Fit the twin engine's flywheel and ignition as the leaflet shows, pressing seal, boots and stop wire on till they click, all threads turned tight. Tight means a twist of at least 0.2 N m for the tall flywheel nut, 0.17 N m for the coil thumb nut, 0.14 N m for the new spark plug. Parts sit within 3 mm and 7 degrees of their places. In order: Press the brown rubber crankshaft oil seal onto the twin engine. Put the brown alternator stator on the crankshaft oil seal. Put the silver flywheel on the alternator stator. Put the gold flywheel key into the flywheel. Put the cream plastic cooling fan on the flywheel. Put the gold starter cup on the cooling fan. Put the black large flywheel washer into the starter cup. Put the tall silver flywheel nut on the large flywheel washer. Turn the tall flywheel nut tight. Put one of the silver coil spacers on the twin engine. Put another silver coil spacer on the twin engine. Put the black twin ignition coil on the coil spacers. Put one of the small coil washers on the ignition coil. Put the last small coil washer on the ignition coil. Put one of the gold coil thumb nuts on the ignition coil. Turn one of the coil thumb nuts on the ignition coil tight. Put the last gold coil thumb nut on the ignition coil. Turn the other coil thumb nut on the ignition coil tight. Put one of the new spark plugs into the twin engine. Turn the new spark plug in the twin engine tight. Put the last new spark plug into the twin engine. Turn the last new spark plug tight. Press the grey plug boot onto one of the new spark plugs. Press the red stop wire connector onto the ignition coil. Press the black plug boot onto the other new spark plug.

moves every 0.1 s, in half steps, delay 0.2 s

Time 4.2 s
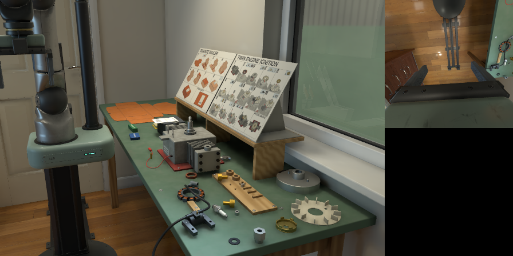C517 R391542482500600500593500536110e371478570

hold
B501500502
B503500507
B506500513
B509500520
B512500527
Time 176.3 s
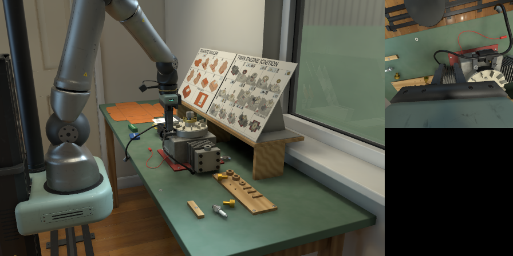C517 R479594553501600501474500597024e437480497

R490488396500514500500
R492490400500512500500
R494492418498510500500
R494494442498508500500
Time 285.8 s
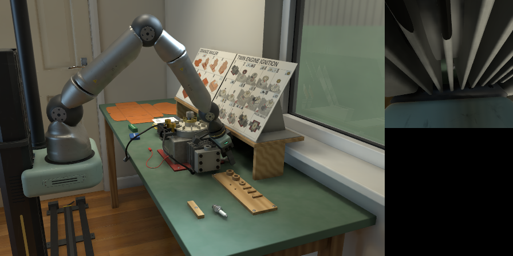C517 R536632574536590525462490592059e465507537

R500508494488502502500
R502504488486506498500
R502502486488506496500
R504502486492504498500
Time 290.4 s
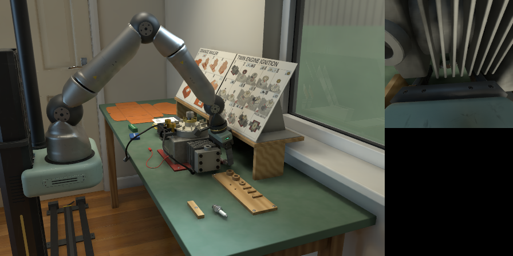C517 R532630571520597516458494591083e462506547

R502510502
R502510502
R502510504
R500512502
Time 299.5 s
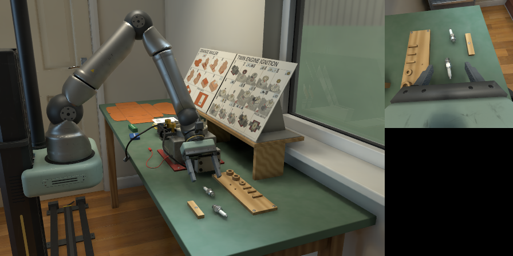C517 R512624512526571434407500463079e454504565

R500500500500500500460
R500500500500500500460
R500500500500500500467
hold
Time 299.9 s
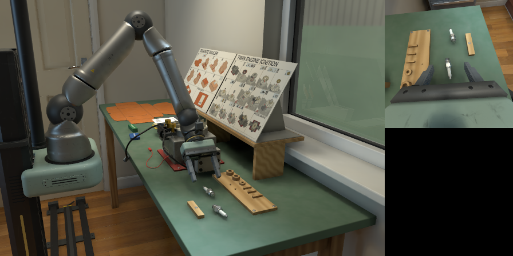C517 R512624512526571434407500463061e454504565

hold
hold
R500512502500494500500
R502536504500486500500
R500548504500484500500
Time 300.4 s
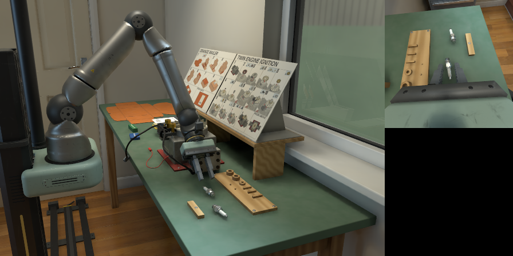C517 R512624512526571434407500463028e454504565

R498546502
R498532500
hold
R500502500
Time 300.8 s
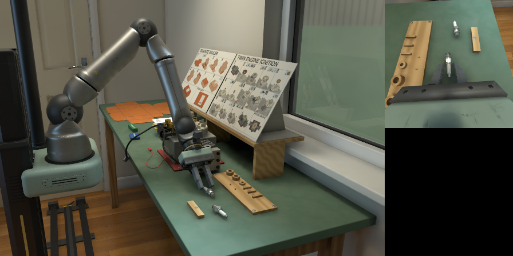C517 R512633513532571437411500455028e458511572

hold
hold
R500500500500500500472
hold
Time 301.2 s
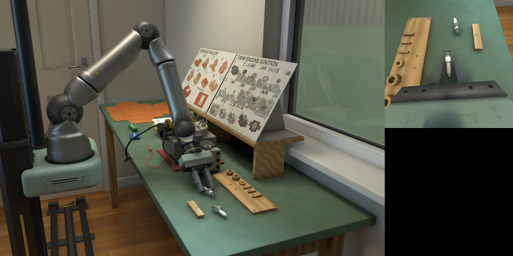C517 R512635513532571437411500455028e459512573

hold
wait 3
R500476500
R500450502502502500500
R498444512516510504500
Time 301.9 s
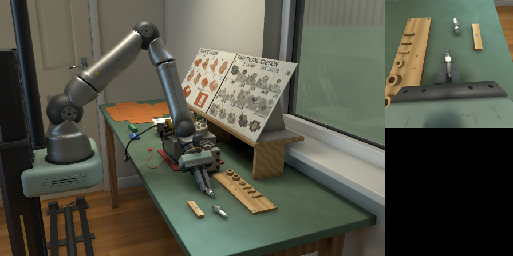C517 R512635513532571437411500455009e459512573

R498450526532518510500
R496454538546526514500
R494456546554530516500
R496454556564534516500
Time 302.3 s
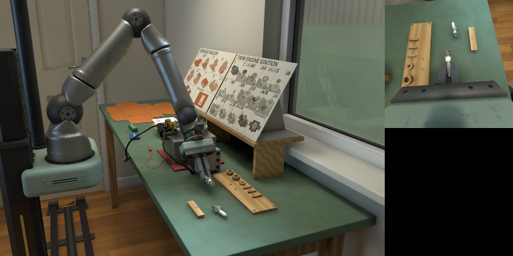C517 R512624516525579444408502461009e452500560

R500450566572538514500
R502444570578538508500
R506440572580540502500
R508436572580540496500
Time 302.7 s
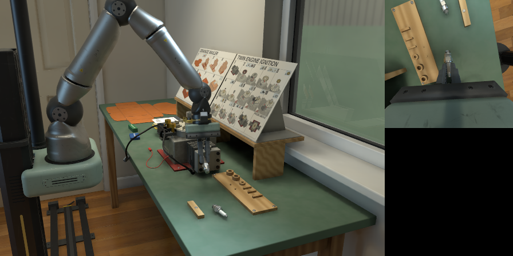C517 R510614528505598481401502488009e445491535

R512434572580540490500
R514436564576540486500
R514442558570538482500
R512470542554528486500
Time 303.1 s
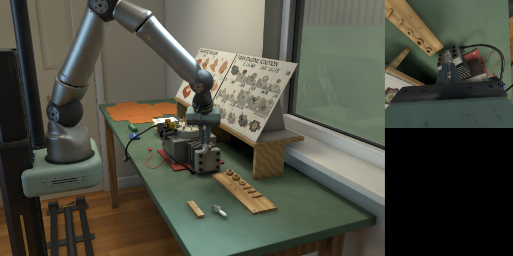C517 R512600544510592537402503519009e436488519

R506512518528514492500
R502530506
R500518502502502500500
hold
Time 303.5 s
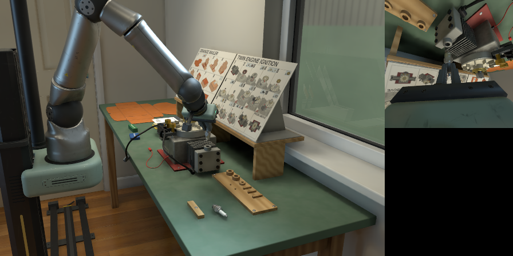C517 R514594553528571565408500539009e433489508

hold
hold
R500500498
R500502496
R500506498
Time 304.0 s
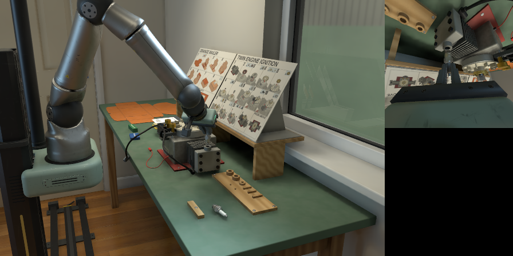C517 R514596553528570565408500540009e434490506

R500508500
R500510500
R498512500
R498512500
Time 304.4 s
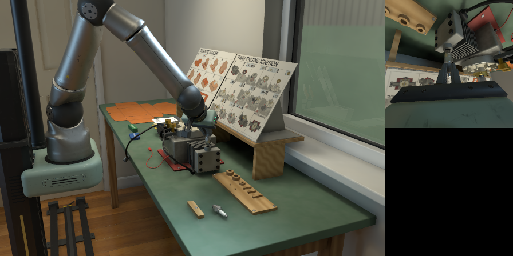C517 R514598552528570565408500540009e435491505

R500510498
hold
R500506498498500500500
R500500500
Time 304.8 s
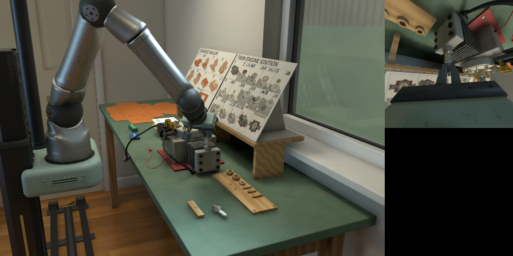C517 R514599553528570565408500540009e436492504

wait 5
R500500498498500500524
hold
hold
hold
R500504500492500504500
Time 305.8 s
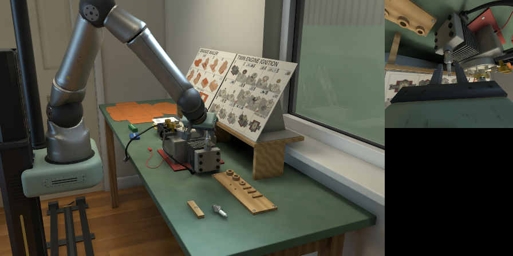C517 R514599552528571565408500540033e436492505

R498508500476500510500
R498512502462500518500
R498512502450500522500
R500514500444500524500
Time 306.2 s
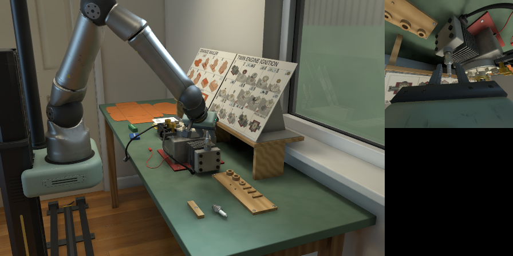C517 R514600552526577559408500540033e436490509

R500512498442500526500
R500512496446500524500
R500510498452500520500
R500506498466502514500
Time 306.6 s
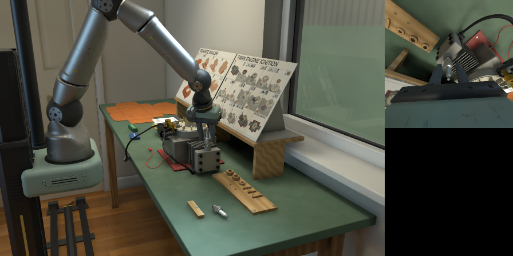C517 R514603552510596524408500539033e439488530

R500504498
hold
hold
hold
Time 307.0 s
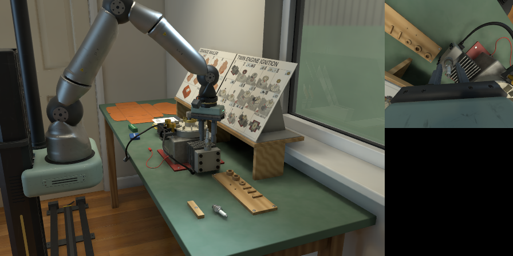C517 R514604552500600500408500540033e443490540

R500500500
R500500500500506500467
R500500500500546500500
R500500500500588500500
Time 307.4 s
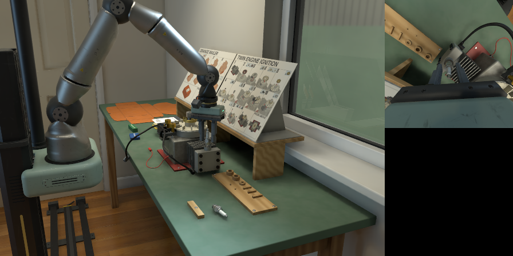C517 R514604552500600500409500541033e443490540

R500500502500606500500
R500500500500608500500
R500500500500610500500
R500500500500610500500
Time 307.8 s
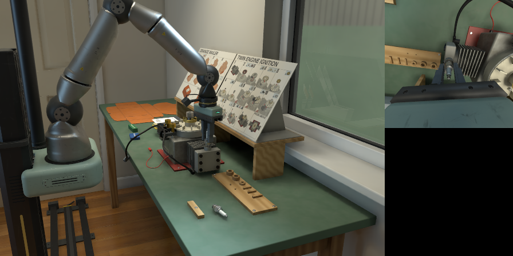C517 R514605552500600500452500588022e443490544

R500500500500610500500
R500502500500610500500
R500502500500610500500
R500502500500608500500
